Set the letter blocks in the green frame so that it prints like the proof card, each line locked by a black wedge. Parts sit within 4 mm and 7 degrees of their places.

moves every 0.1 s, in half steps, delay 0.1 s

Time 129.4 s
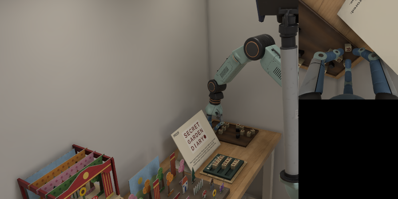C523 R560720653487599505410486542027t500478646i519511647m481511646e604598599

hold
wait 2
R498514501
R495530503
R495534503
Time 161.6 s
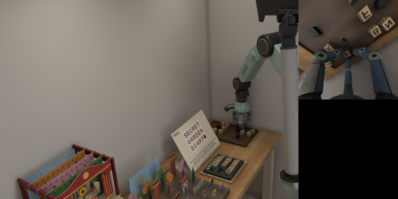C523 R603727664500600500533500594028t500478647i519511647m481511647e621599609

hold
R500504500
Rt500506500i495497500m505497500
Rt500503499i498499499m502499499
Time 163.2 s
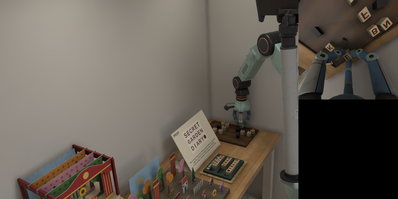C523 R603722663500600500532500595018t500482646i512507645m484510646e622596606

R475486452500474500500
R461492425499460498500
R453492405499450498500
R447490392500444500500i499499499m502495499
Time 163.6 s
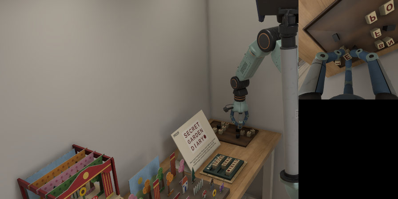C523 R596720648501600500505500600018t500482646i512507645m484510646e618589599

R445490388498440501500
R443494385497438499500
R444496386497440499500
R441498386497440499500
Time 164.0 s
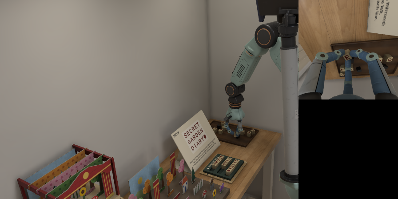C523 R583718624501600500460500592018t500482646i512507644m483509647e611582587

R443500385497440499500
R443502385497440499500
R444504386498440501500m504496498
R443506385498438501500
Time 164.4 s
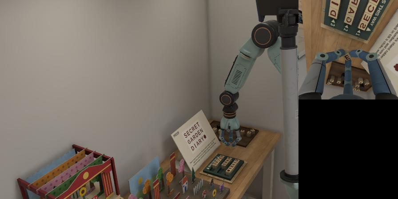C523 R571718599501600501424501565018t500482646i512507644m483509647e604579576

R443508385497440499500
R448510396497446499500
R453510409497452499500
R465508432498464501500
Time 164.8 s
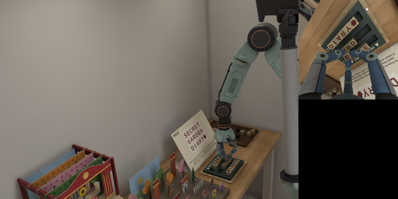C523 R559720577502600501404502529018t500482646i512507644m483509647e595579566

R477504455498476501500
R489502479498488501500
R495502491498496501500
hold
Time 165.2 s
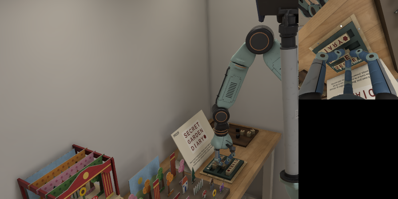C523 R556721570502600500402502517018t500482646i512507644m483509647e593580563

R500500500
hold
hold
hold
R500508500500494500500
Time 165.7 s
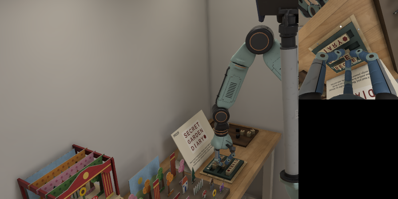C523 R556721570502600500402501517018t500482646i512507644m483509647e593580563

R500516500503488501500
R500518500
R500516500
R500512500
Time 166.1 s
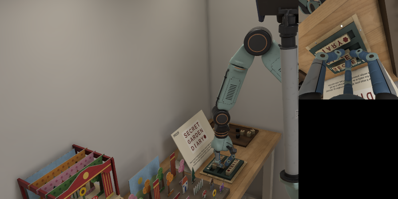C523 R556724570501600501401501512018t500482646i512507644m483509647e590582563

R500510500
R500510500
R501512502
R502508503
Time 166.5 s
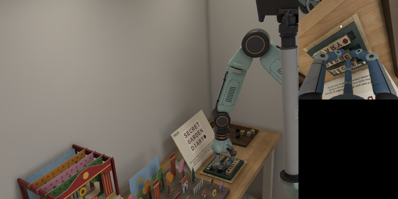C523 R556726570501600501401501512018t500482646i512507644m483509647e589584564

R502504503
hold
R501502502t500502499i501501500m502496498
hold
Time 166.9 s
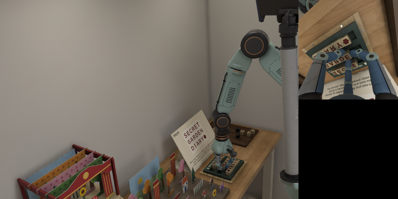C523 R557727571501600501401501512018t500482646i512506644m484509646e589584564

hold
Rt500503498m503496498
Rt500503499i499500500m502497499
Rt500501500i499500500m501499500
Rt500499500i501500500m499500500
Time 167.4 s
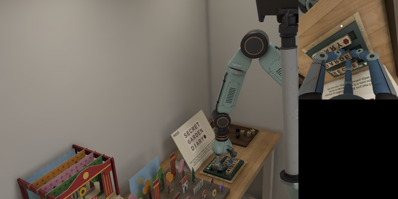C523 R557727571501600501401501512018t500481646i512507644m484510646e589584564

Rt500496500i503502500m497501500
Ri504502500m496502500
hold
R500498500
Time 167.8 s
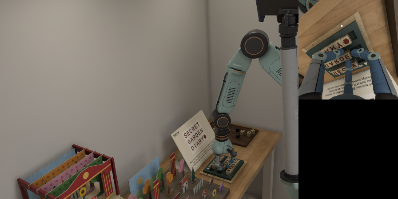C523 R557727571501600501401501512023t500479646i516509644m484510645e589584564

R500482500m496502501
R502466503i503502502m498501501
R512472523t500503499i498499500m504497499
R522486547t500504499
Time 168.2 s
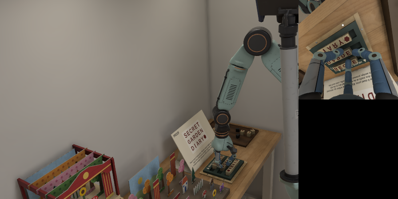C523 R558722573501600501401501512026t500478646i517510645m482511646e593581564

R533492576t500501500i499500500m501499500
R538490596t500498501i503502501m497502501
R541490609500500500500
R542492613500504500500i503501501
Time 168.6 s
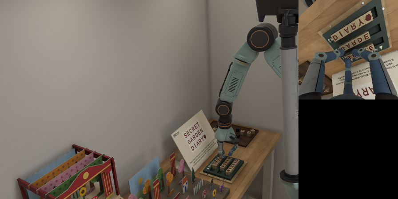C523 R566720592501600501401501512026t500479646i518510646m482510646e600580573

R539492617500524500500
R536492619502546499500
R532494621502558499500
R528496621503564501500
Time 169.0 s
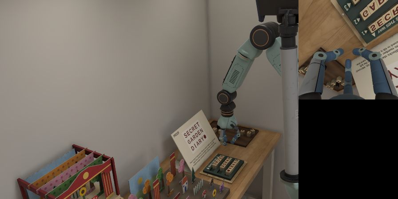C523 R574719618501600500408501540028t500478646i519511646m481511646e606583584

R522498620503564501500
R521500621500564500500
R517502623500564500500
R514502625502564499500
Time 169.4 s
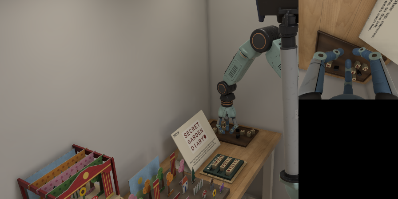C523 R578719644500600499437501578028t500478646i519511646m481511646e610591596

R510502623503562501500
R507504622503562501500
R504504613500556500500
R501506600500550500500
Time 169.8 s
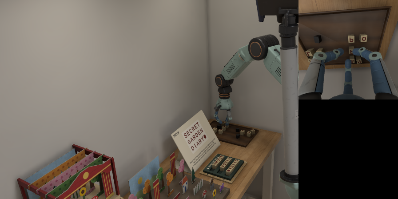C523 R580719670500600499478501598028t500478646i519510646m481511646e611604608

R500504573503536501500
R500502545503522501500
R498500523503510501500
hold
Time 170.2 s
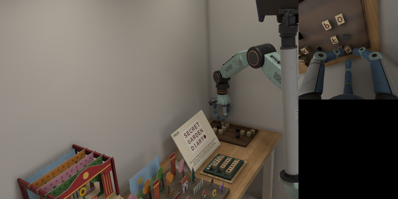C523 R580720681500600500497500600028t500478646i519510646m481511646e611613613

R499500503500502500500
hold
hold
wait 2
R499516498
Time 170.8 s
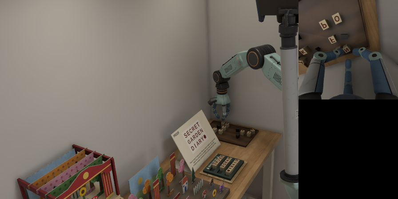C523 R580720682500600500498500600028t500478646i519510646m481511646e611613613

R499530498
R499536498500502500500
R500530500
R500524500
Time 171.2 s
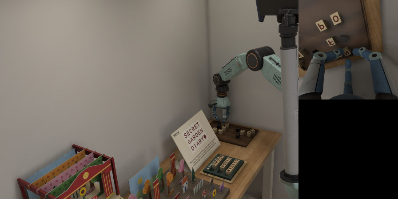C523 R580726681500600500499500600028t500478646i519510646m481511646e610617615

R500516500
R500508500
hold
hold
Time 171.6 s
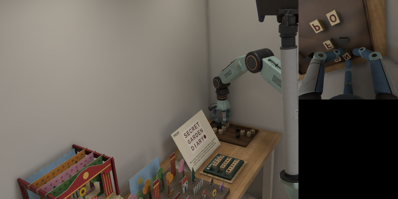C523 R580729681500600500499500600028t500478646i519510646m481511646e610618615

Rt500505500i496498500m503498500
hold
Rt500505500m503498500
Rt500499500i496498500m499500500
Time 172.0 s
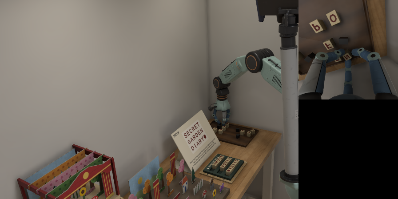C523 R580729681500600500499500600022t500482647i516509646m482510647e610618615

hold
Ri496498501
Ri496498500
Ri496498500
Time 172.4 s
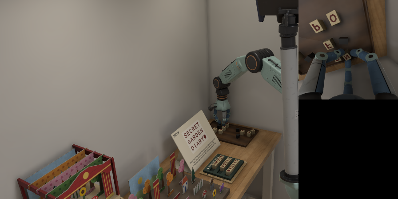C523 R580729681500600500499500600021t500480647i512507647m481511647e610618615

Ri495497500
Ri495497500
Ri495497500
Rt500501500i498499499m501499500
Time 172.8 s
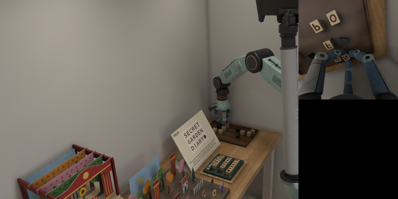C523 R580729681500600500499500600017t500480647i507504647m481511647e610618615

Rt500505498i495497496m506497497
Rt500505500i498499500m504498500
Rt500501500i499499500m501500500
Rt500503499i496498498m503497499
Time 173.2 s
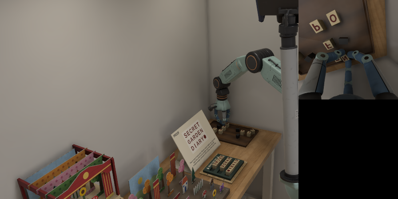C523 R580729681500600500499500600014t500482647i505503647m483511647e610618615

Rt500503498i495497497m504496498
Rt500505498i494496497m505496498
Ri495497498m506496498
hold
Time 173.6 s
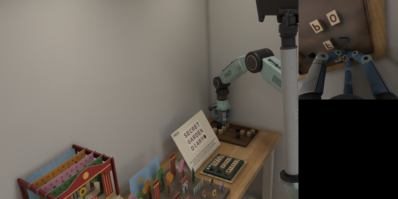C523 R580729681500600500499500600011t500482647i503502646m483510647e610618615

Rt500505498m506496497
R500498500
R500490500m505495497
R500480500
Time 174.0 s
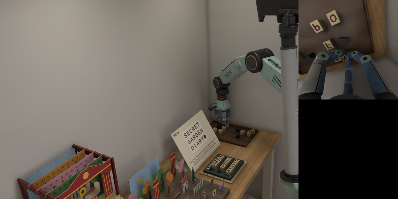C523 R580728681500600500499500600011t500482647i503502646m484510646e610618615

R500468500
R500462496500496500500
R499472472500480500500
R499486444500458500500
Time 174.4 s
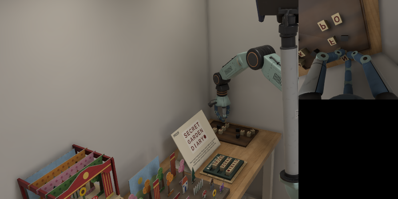C523 R580721679500600500493500600011t500482647i503502646m483510646e611612612

R497492415500436500500
R495492393500420500500
R492490376500408500500
R488490371499402498500
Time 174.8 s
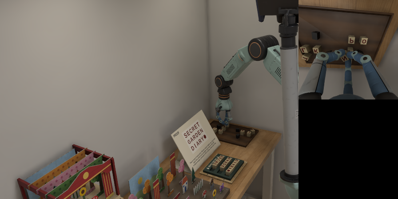C523 R579719657499600501440499580011t500482647i503502646m483509646e610597602

R484492371499400498500
R480496369499400498500
R478496373499420498500
R475498372499440498500
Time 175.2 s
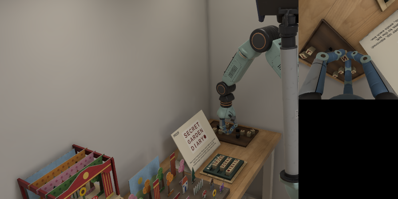C523 R575718629500600501403500523011t500482647i503502646m483509646e608585589

R472500374500468500500
R466500373
R462502373
R460504374i497498498m505495497
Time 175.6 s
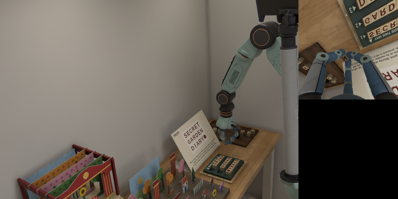C523 R567718602500600502400500508011t500482647i503502646m483509646e603580576

R457508376
R451508380
R453508390
R456508402
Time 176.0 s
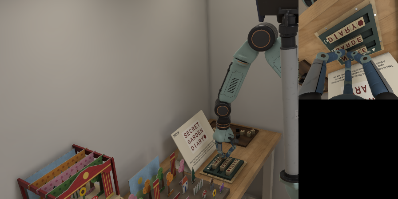C523 R558720576500600502400500508011t500482647i503502646m483509646e595579565

R467506431
R478504457
R487502480
R495502491i498498499
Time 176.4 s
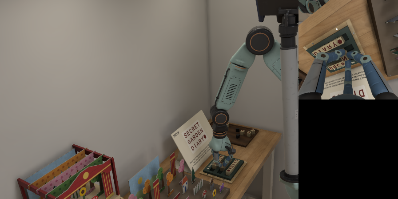C523 R553720565500600502400500509011t500482647i503502646m483509646e591580560

hold
hold
hold
hold
